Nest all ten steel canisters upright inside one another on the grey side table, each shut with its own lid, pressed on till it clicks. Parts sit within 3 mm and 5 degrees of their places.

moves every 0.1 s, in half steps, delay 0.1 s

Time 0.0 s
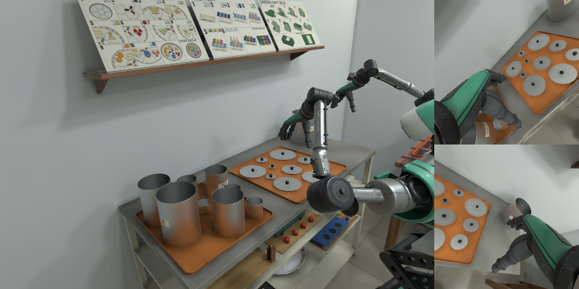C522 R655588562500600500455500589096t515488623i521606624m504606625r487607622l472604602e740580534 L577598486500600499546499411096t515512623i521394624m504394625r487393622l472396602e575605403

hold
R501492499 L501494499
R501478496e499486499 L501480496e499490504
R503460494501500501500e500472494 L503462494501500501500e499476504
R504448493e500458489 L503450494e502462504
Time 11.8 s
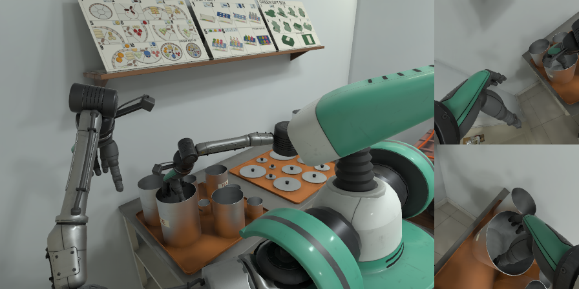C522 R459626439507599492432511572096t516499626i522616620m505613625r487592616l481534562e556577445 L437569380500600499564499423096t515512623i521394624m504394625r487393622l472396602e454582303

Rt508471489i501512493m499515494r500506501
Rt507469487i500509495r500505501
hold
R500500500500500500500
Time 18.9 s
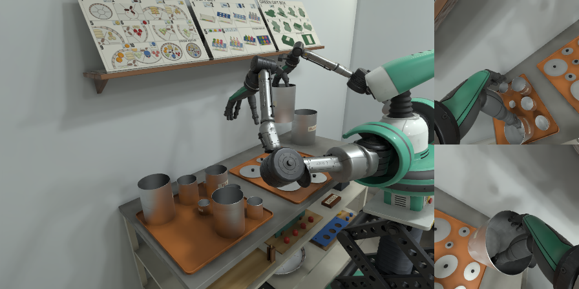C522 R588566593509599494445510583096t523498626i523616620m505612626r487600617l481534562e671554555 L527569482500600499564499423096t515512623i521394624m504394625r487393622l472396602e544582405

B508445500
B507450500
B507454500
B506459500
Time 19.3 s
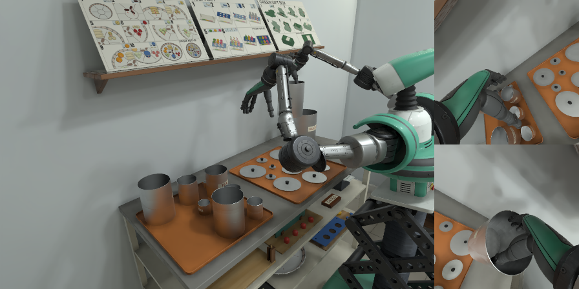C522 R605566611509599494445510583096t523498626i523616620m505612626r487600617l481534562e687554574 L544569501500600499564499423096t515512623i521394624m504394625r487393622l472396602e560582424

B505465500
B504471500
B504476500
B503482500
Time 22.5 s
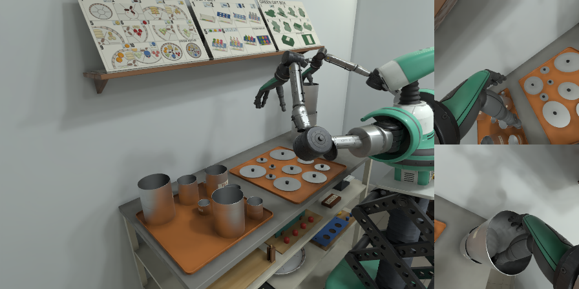C522 R639579650510599495451509587096t523498626i523616620m505612626r487600617l481534562e717562599 L558569516500600499564499423096t515512623i521394624m504394625r487393622l472396602e574582440

R497568497
R499568499501500499500
R501568499
R500566497
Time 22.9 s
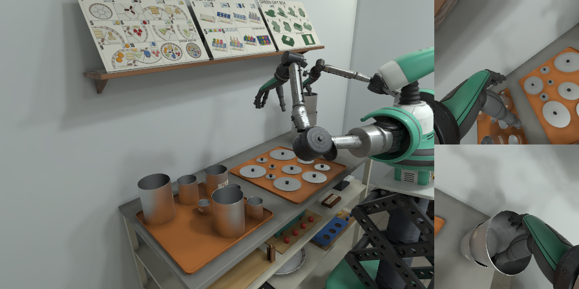C522 R638595650512599497451509587096t523498626i523616620m505612626r487600617l481534562e721569601 L558569516500600499564499423096t515512623i521394624m504394625r487393622l472396602e574582440

R499566499
R500568500
R501568499
R501562499
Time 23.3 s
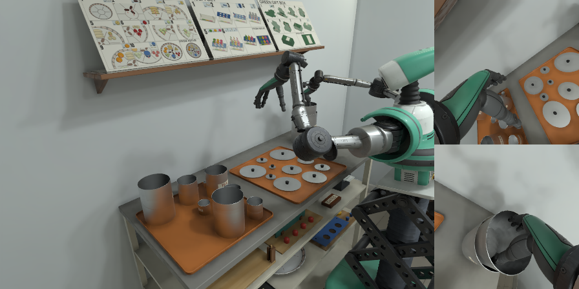C522 R638611650512599497451509587096t523498626i523616620m505612626r487600617l481534562e724575603 L558569516500600499564499423096t515512623i521394624m504394625r487393622l472396602e574582440

R500554500
R500542500
R501526499
R501510499
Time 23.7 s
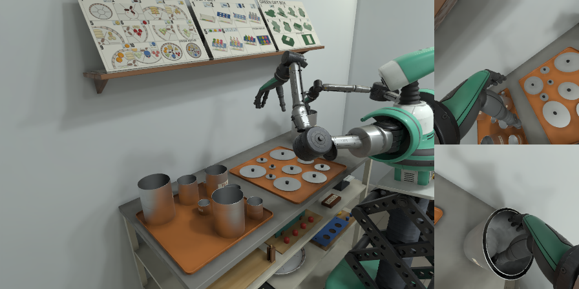C522 R638623650512599497451509587096t523498626i523616620m505612626r487600617l481534562e725580604 L558569516500600499564499423096t515512623i521394624m504394625r487393622l472396602e574582440

hold
hold
hold
R499500499
R497502497
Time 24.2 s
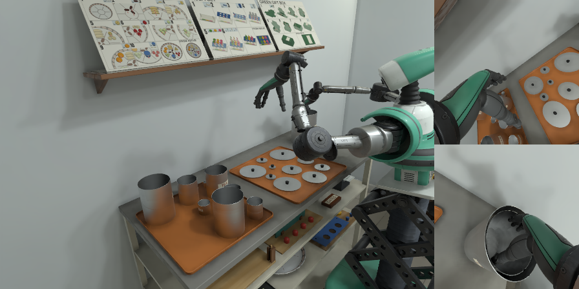C522 R638625650512599497451509587096t523498626i523616620m505612626r487600617l481534562e725581604 L558569516500600499564499423096t515512623i521394624m504394625r487393622l472396602e574582440

R499502499
hold
hold
R499498499t492496499i501483506m501492500r500478499l497505497
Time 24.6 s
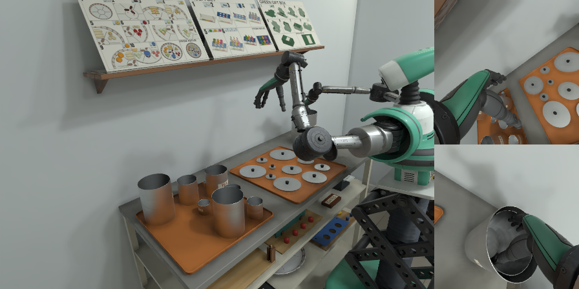C522 R638626650512599497451509587096t523498626i523616620m505612626r487600617l481534562e725581604 L558569516500600499564499423096t515512623i521394624m504394625r487393622l472396602e574582440

R494498497t492502499i501478506m501486500r502443471
R493498499t493506499i501475505m501485500r503444448l498504498
R494498500i500485501m500489500
R497502503t499507499i500491500m500489500
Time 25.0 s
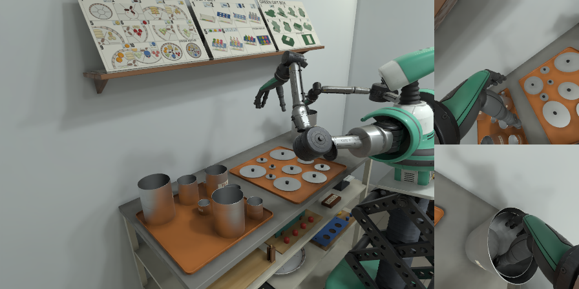C522 R637626650512599497451509587082t516500625i524595626m506599626r489546591l479539559e724581604 L558569516500600499564499423096t515512623i521394624m504394625r487393622l472396602e574582440

Rt500501499m500490500
Rt500503500m500495500r500500499
R499500501t500501500i500501500m500500499
Rt500514500i499494500m500495499r500500499l500500499
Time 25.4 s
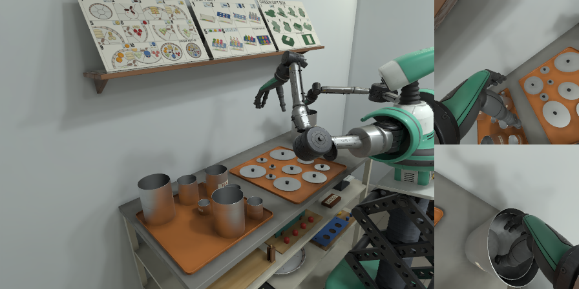C522 R636626650512599497451509587067t515505624i524586626m506587626r490540566l479539559e724581604 L558569516500600499564499423096t515512623i521394624m504394625r487393622l472396602e574582440

Rt500501500i500499500m500498500r500501500l501500500
Rt500504500i500497500m500496500
Rt500495500i500503500m500501501l500500501
R501498499
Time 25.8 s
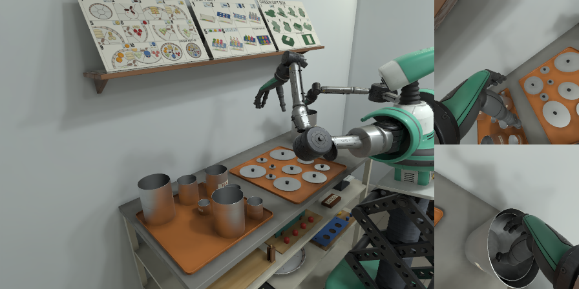C522 R636626650512599497451509587058t515511625i524584626m506585625r490541566l479539559e723581604 L558569516500600499564499423096t515512623i521394624m504394625r487393622l472396602e574582440

Rm500501500
R500482500r500499500
R500456500
R498428496
